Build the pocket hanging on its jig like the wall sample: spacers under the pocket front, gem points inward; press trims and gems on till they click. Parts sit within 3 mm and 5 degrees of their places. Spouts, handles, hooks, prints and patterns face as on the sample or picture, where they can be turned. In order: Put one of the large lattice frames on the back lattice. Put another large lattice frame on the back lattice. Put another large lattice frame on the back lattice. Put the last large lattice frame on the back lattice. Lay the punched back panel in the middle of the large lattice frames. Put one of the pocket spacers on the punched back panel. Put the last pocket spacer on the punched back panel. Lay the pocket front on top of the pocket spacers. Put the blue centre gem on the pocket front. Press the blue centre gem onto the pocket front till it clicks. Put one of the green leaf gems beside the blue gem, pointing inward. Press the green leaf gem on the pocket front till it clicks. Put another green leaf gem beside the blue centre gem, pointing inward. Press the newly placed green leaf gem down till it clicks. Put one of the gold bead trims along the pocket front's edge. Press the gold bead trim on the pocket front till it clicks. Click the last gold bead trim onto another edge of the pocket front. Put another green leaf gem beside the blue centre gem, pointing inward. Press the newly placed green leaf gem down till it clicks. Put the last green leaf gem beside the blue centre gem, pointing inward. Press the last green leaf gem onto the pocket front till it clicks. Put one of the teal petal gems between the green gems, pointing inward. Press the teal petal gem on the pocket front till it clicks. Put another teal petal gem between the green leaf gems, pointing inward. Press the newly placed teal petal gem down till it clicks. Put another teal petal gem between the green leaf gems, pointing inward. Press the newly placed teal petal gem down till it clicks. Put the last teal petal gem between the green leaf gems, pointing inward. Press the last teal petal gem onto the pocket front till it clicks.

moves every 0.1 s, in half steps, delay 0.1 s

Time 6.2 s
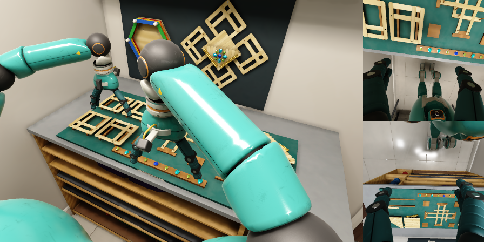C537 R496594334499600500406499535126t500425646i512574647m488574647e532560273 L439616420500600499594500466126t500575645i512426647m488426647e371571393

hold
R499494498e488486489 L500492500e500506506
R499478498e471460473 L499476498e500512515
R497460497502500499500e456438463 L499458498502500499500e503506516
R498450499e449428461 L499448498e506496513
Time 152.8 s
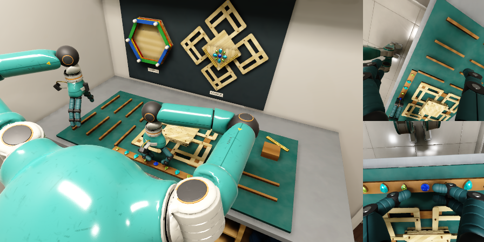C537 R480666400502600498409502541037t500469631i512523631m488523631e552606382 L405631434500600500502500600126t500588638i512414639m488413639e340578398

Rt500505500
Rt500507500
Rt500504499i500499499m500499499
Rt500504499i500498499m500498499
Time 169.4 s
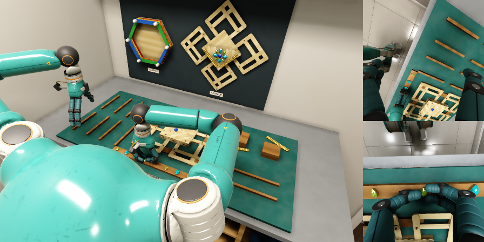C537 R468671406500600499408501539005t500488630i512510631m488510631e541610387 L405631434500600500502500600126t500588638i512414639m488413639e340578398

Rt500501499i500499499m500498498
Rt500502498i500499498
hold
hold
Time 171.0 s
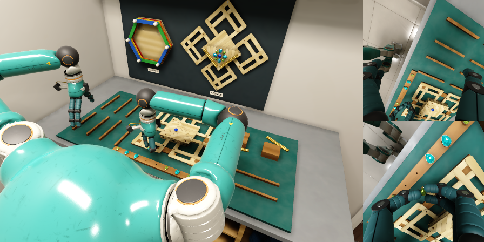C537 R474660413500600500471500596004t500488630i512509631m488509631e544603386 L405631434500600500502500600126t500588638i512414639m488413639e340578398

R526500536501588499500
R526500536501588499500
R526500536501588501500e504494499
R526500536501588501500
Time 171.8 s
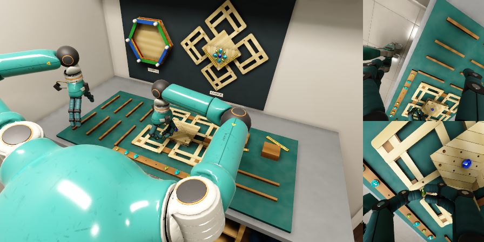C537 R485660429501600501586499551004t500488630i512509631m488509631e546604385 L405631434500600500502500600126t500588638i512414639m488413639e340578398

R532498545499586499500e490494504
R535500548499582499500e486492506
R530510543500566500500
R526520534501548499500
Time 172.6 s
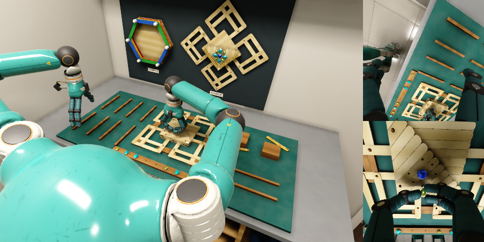C537 R496665444501600498594498466004t500488630i512509631m488509631e542606386 L405631434500600500502500600126t500588638i512414639m488413639e340577398

hold
hold
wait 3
R499500501501502499500
R497502503503504500500
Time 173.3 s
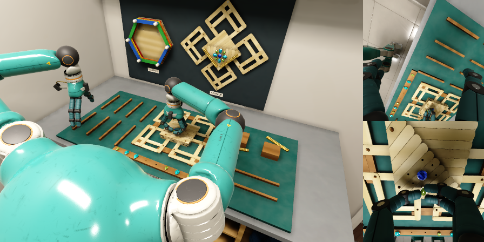C537 R496665444502600499594498467004t500488630i512509631m488509631e542606386 L405631434500600500502500600126t500588638i512414639m488413639e340577398

R494502503
R499504501500502500500
hold
R500502500
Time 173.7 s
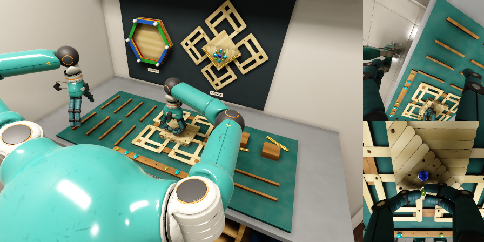C537 R495666444502600500593498465004t500488630i512509631m488509631e542606386 L405631434500600500502500600126t500588638i512414639m488413639e340577398

R500502500
R500504500
R500504500
R500504500
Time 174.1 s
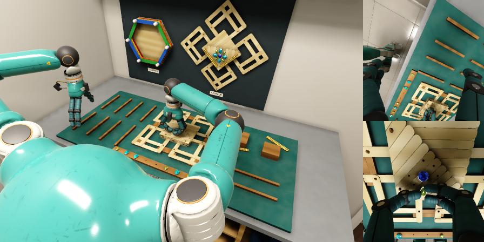C537 R495666444502600500593498465004t500488630i512509631m488509631e542607386 L405631434500600500502500600126t500588638i512414639m488413639e340577398

R500504500
R500504500
R500506500
R500506500
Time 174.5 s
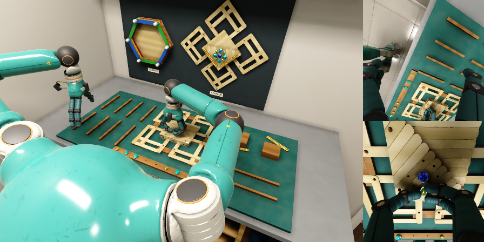C537 R495667444502600500593498465004t500488630i512509631m488509631e542607386 L405631434500600500502500600126t500588638i512414639m488413639e340577398

R500504500
hold
hold
Rt500501499i500499500m500499500
Rt500500501i500499500m500499500
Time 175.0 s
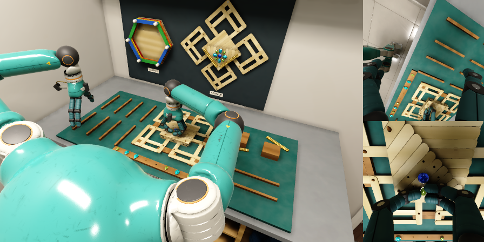C537 R495668445502600500594498465004t500488630i512509631m488509631e542608386 L405631434500600500502500600126t500588638i512414639m488413639e340577398

Rt500498500i500502500m500502500
Rt500497500i500503500m500503500
Rt500496500i500505500m500505500
Rt500498500m500505500
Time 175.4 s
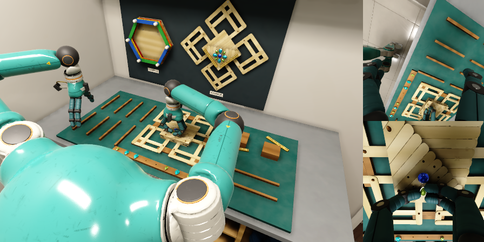C537 R495668444502600500594498465007t500486630i512510631m488510631e542608386 L405631434500600500502500600126t500588638i512414639m488413639e340577398

Rm500503500
hold
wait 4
R500498500
R500494500
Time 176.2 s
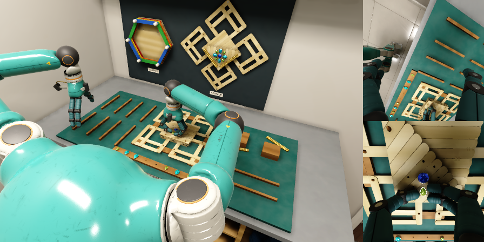C537 R495668444502600500594498465013t500484630i512514631m488514631e542608386 L405631434500600500502500600126t500588638i512414639m488413639e340577398

R500490500
R503490500499500496500
R506492497498500493500
R506494497497500492500
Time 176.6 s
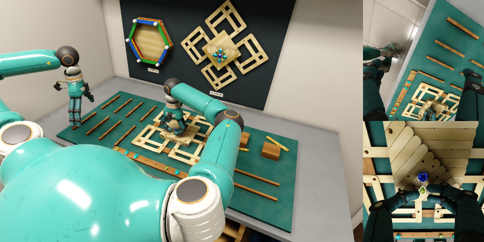C537 R496666444504600499593496465013t500484630i512514631m488514631e541607387 L405631434500600500502500600126t500588638i512414639m488413639e340577398

R508498497496500490500
R508500497496500490500
R510502498496500490500
R508502497496500490500
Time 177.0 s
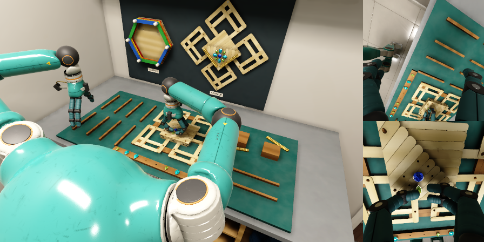C537 R498665444511599496593489465013t500484630i512514631m488514631e539605387 L405631434500600500502500600126t500588638i512414639m488413639e340577398

R506504497498500493500
R503508500500500497500
R501512501
R500516500
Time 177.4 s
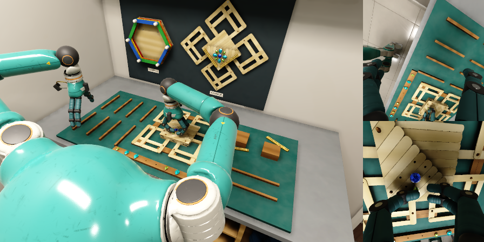C537 R499666443514599495592485465012t500485629i512514631m488514631e538605388 L405631433500600500502500600126t500588638i512414639m488413639e340577398

R503518500
R504520499
R504524499
R506526500t500497505
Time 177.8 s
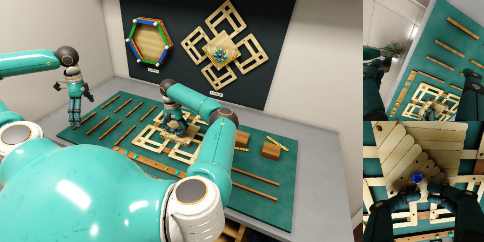C537 R498667444514599496593485465010t500487626i512514631m488514631e537606388 L405631433500600500502500600126t500588638i512414639m488413639e340577398

R507528498t500496507
R508532497t500494509
R510536498t500493510
R511540497t500491511
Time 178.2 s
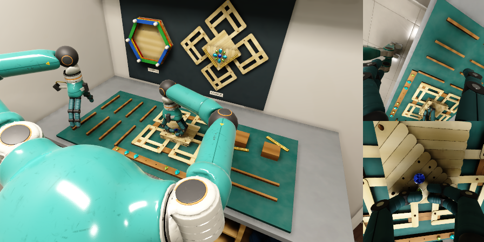C537 R497668444513599497593486465007t500490623i512514631m488514631e537606388 L405631433500600500502500600126t500588638i512414639m488413639e340577398

R504500501500500500500t500489513
R504500501t500486514
Rt500487511
Rt500488508
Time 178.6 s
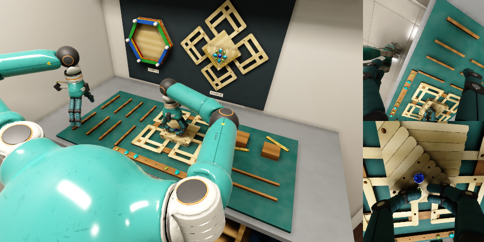C537 R497667444513599497593487465010t500487629i512514631m488514631e537606388 L405631433500600500502500600126t500588638i512414639m488413639e340578398

Rt500488508
Rt500488507
R500510500t500487507
R500500500
R500486497499490499500t500487506i500502500m500501500
